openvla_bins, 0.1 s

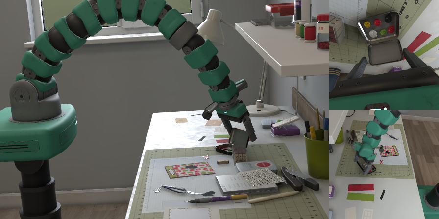R 260 83 1851, 40 82 42, -55 -15 82, 101. Camera 572, -7 -97 -23

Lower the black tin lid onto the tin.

128 129 128 122 126 135 234
